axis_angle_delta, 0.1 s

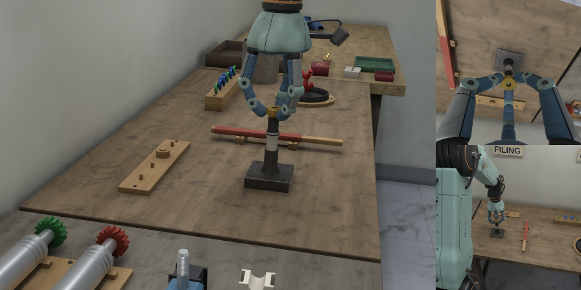R 392 -192 923, 0 0 -100, 66 76 0, 22, tips 0 -18 146, 17 9 146, -16 10 146. Camera 643 634 1168, -18 -92 -34, -98 18 4

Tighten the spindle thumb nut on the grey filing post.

position: 0.0 0.0 0.0; rotation: 0.02 0.00 -1.00 30.0; gripper: 0.7; thumb: 0.0 1.0 -0.4; index: -1.3 -0.6 -0.6; middle: 1.1 -0.8 -0.6
